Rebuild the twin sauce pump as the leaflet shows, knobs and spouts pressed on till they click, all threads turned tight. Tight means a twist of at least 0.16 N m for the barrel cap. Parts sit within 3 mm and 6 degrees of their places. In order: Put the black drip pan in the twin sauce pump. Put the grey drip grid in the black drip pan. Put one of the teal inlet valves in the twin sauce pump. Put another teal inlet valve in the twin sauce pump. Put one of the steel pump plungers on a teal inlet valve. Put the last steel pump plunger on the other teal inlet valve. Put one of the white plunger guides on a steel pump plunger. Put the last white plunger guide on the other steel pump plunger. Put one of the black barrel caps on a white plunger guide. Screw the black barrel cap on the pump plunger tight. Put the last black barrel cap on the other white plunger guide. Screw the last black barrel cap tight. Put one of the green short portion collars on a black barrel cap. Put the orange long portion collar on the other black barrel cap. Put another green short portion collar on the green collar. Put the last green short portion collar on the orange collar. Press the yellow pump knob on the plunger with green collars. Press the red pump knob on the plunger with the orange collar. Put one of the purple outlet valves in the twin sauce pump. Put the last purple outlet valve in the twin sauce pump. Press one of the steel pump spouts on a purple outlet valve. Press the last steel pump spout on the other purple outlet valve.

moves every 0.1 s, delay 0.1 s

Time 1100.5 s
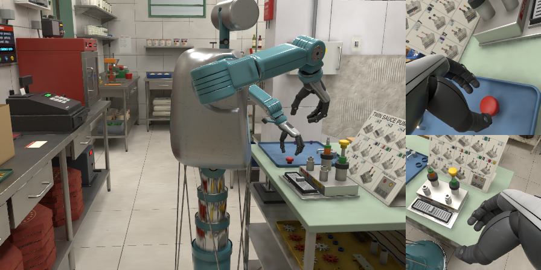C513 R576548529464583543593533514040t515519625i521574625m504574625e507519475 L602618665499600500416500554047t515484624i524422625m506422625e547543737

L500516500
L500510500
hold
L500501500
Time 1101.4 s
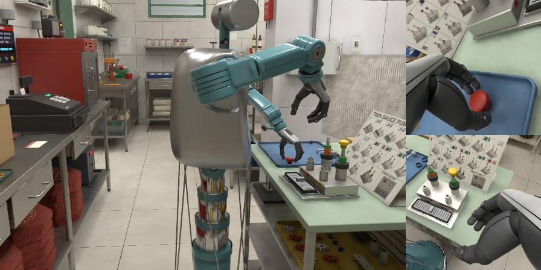C513 R576548529464583543593533514040t515519625i521574625m504574625e507519475 L602624665500600500416500554039t515480624i524426625m506426625e547545736

Lt500497500i500505500m500505500
Lt500497500i500505500m500505500
Lt500497500i500505500m500505500
Lt499500500i500505500m500505500
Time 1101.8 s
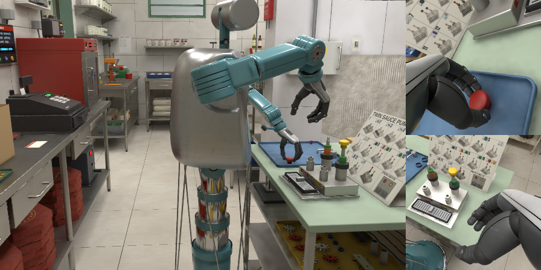C513 R576548529464583543593533514040t515519625i521574625m504574625e507519475 L602624665500600500416500554031t515478624i524432625m506432625e547545736

Lt500496499i500502499m500502499
Lt501485497i499505498m500505498
Lt502475493i498509497m499508496
Lt502474493i498511497m499511496
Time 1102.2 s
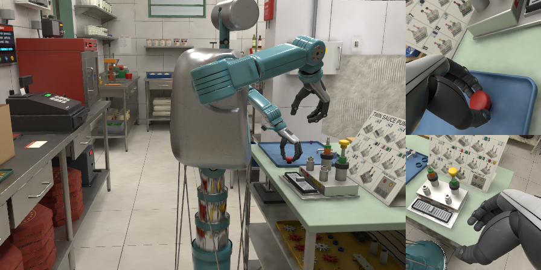C513 R576548529464583543593533514040t515519625i521574625m504574625e507519475 L602624665500600500416500554028t515476624i524433625m506433625e547545736

Li498513496m500512495
hold
hold
L500491499t502475492
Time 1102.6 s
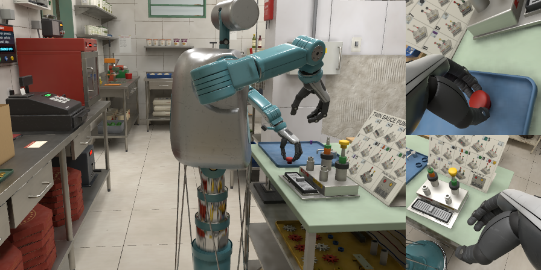C513 R576548529464583543593533514040t515519625i521574625m504574625e507519475 L602624665500600500416500554027t515475624i523433625m507433625e547545736

L501480496
L506470486
L511464475e521494493
L514461467
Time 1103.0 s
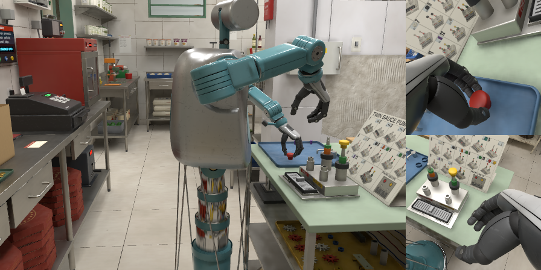C513 R576548529464583543593533514040t515519625i521574625m504574625e507519475 L603614661500600500416500554027t515475624i523433625m507433625e551543735

L516462463
L517463461
L517464460
L517465460
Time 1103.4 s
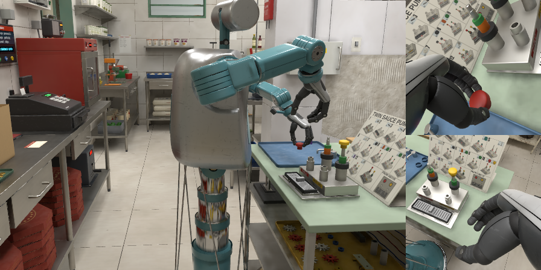C513 R576548529464583543593533514040t515519625i521574625m504574625e507520475 L610598645500600500416500554027t515475624i523433625m507433625e566542726

L518465459e538491466
L518466458e537487464
L518467458
L518470459500499500500
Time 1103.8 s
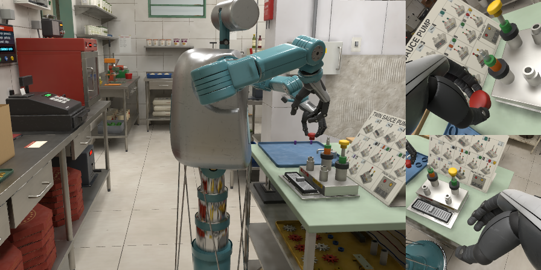C513 R576548529464583543593533514040t515519625i521574625m504574625e507520475 L619582626500600500416500554027t515475624i523433625m507433625e582538711

L517473461
L514482467
L511492475
L506502486
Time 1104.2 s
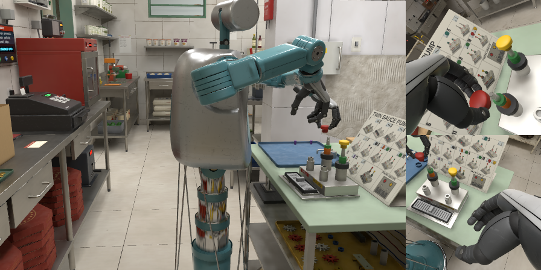C513 R576548529464583543593533514040t515519625i521574625m504574625e507520475 L624574612500600501415499553027t515475624i523433625m507433625e590534696

L502508495
L500508499
hold
hold
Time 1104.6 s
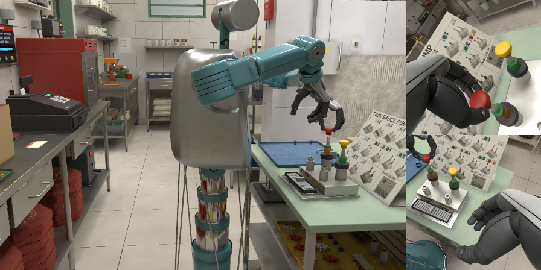C513 R576548529464583543593533514040t515519625i521574625m504574625e507520475 L625576610500600500415500553027t515475624i523433625m507433625e590536695

hold
L500501501
L501502501501500500500
L501504500
L500504500501500500500
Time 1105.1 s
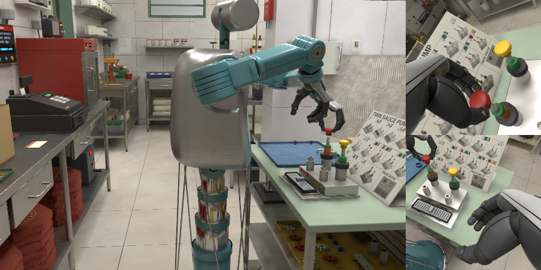C513 R576548529464583543593533514040t515519625i521574625m504574625e507520475 L626577610500600501415500553027t515475624i523433625m507433625e590536694

L500505500
L500505500
L500505500
L500504500
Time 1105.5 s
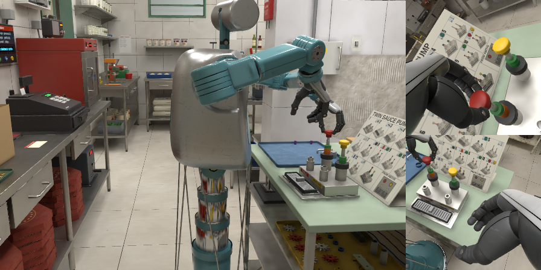C513 R576548529464583543593533514040t515519625i521574625m504574625e507520475 L625579610500600502415499553027t515475624i523433625m507433625e590537694

L500504500
hold
hold
hold
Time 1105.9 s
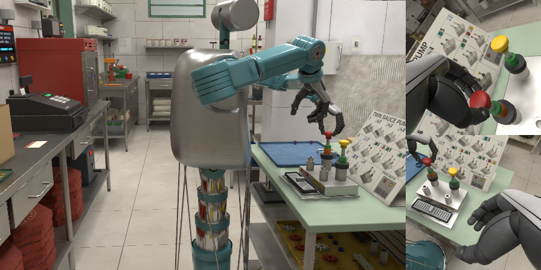C513 R576548529464583543593533514040t515519625i521574625m504574625e507520475 L625580610500600502415499553027t515475624i523433625m507433625e590538694

L500500500
L500502500
L500505500
L500505500
L500505500
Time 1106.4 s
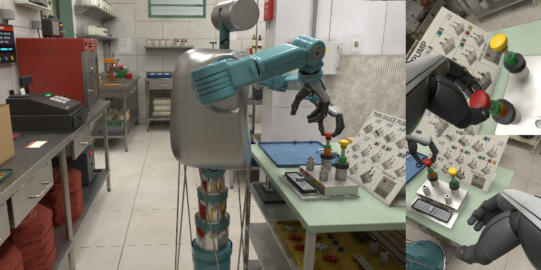C513 R576548529464583543593533514040t515519625i521574625m504574625e507520475 L625581610500600501415499553027t515475624i523433625m507433625e590538694

L500507500
L500508501
L500510501
L500512501i499512497m499512496
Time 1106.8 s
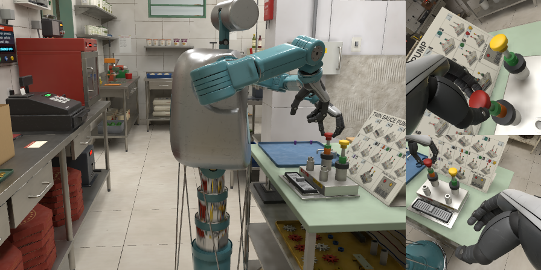C513 R576548529464583543593533514040t515519625i521574625m504574625e507520475 L626582610501600501415500553027t515476624i523434625m507434624e590539694

L499513501
L500500500
L500500501
hold
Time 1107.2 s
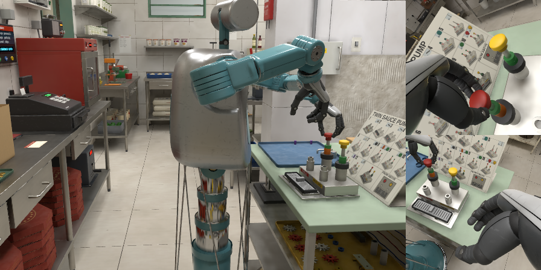C513 R576548529464583543593533514040t515519625i521574625m504574625e507520475 L626582610500600501415499553027t515475624i524434625m506433625e590539694

hold
hold
hold
Lt501484496i499508498m500508497
Lt500496499i500502499m500502499
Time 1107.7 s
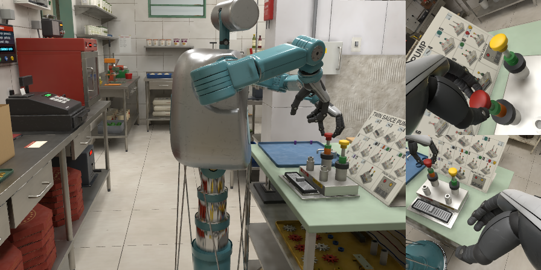C513 R576548529464583543593533514040t515519625i521574625m504574625e507520475 L626582610500600501415499553027t515476624i525433625m506433625e590539694

Lt500501500i500499500m500499500
Lt500501500i500498500m500499500
Lt500501500i500498500m500498500
Lt500502500i500497500m500497500
Lt500506500i500493500m500492500
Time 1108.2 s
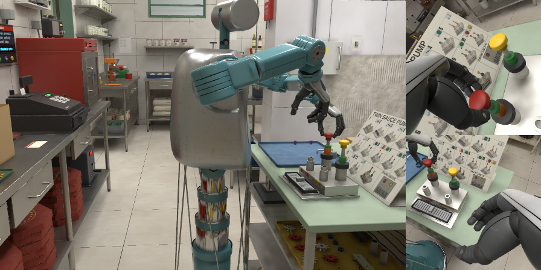C513 R576548529464583543593533514040t515519625i521574625m504574625e507520475 L626582610500600502415499553033t515478624i525431625m506430625e590539694

Lt500507500i499493500
Lt500504500
Lt500501500
hold
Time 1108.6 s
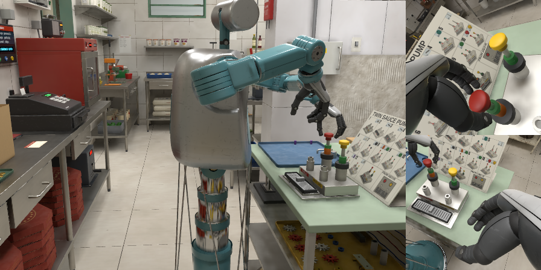C513 R576548529464583543593533514040t515519625i521574625m504574625e507520475 L626582610500600502415499553045t515484624i524424625m506423625e590539694

hold
L500490500t500495500i500503500m500504500
L500481502t500490500i500509500m500509500
L500478512500499501500t500496500i500501500m500501500
L500482525500498501500t501489498i500505499m500504498
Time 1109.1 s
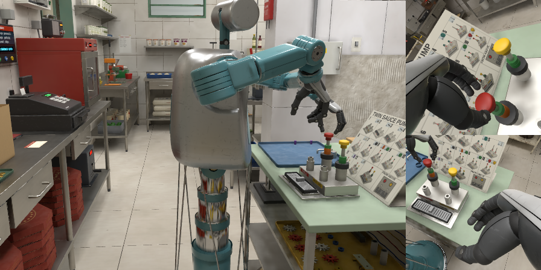C513 R576548529464583543593533514040t515519625i521574625m504574625e507520475 L626576612500600501415499552033t515477624i524429625m506429625e590536696

L501490540500497500500t500498500i500503500m500504500
L501499551500496500500t500498501m500504501
L501505555500496500500t499500501i500503501m500503501e474497543
L501508554500496500500t500493499i500503500m500503499
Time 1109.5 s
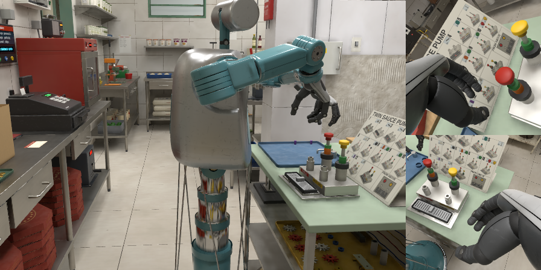C513 R576548529464583543593533514040t515519625i521574625m504574625e507520475 L626574632500600501412499548026t515474624i524432625m506433625e582534712

L502511554500496500500t500499500i500501500m500501500
L502513554500496501500
L501513554500496500500
L501514554500496500500
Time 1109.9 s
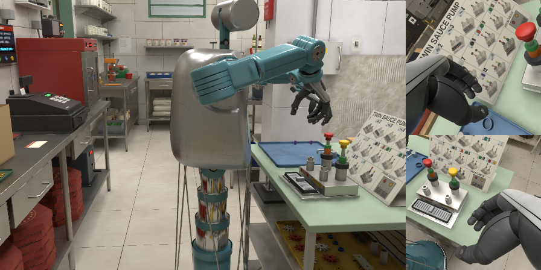C513 R576548529464583543593533514040t515519625i521574625m504574625e507520475 L627580658500600501409500542024t515472624i524433625m506433625e567534728

L501515554500496500500
L502515553500495500500
L502515553500495500500e470491517
L501515553500496500500
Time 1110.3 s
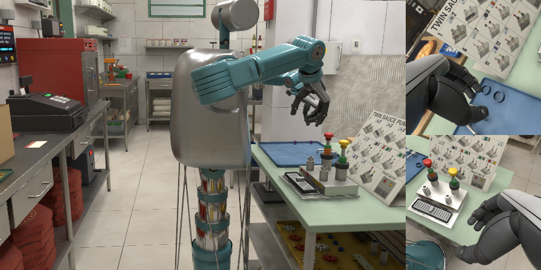C513 R576548529464583543593533514040t515519625i521574625m504574625e507520475 L627586678500600500407500537024t515472624i524433625m506433625e552532737

L501515553500496500500
L501517553500496500500
L502517553500496500500
L502517553500496500500
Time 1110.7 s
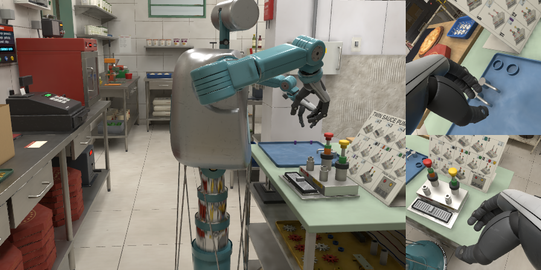C513 R576548529464583543593533514040t515519625i521574625m504574625e507520475 L628592701500600500405500531024t515472624i524433625m506433625e542530741

L501517552500496500500
L501518552501496500500
L501518553501496500500
L501518552500496500500
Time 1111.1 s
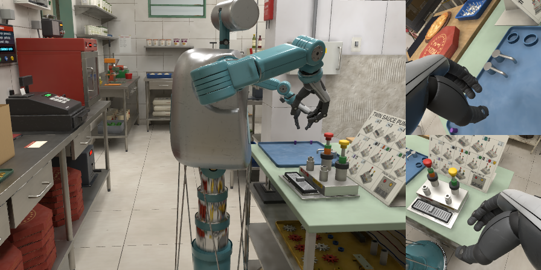C513 R576548529464583543593533514040t515519625i521574625m504574625e507520475 L628600723500600500403500526024t515472624i524433625m506433625e538530742

L502519552500496500500
L502520550500496500500
L501521546500496499500
L501520539501497499500
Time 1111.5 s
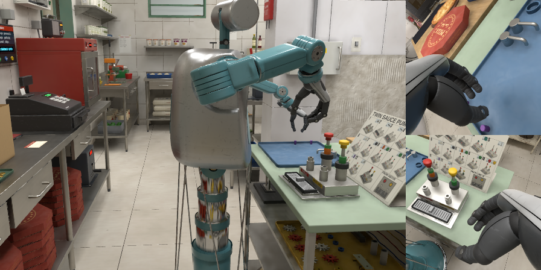C513 R576548529464583543593533514040t515519625i521574625m504574625e507520475 L629608744500600499402500520024t515472624i524433625m506433625e540534741

L501517527501498500500
L500513514
L500507506
hold
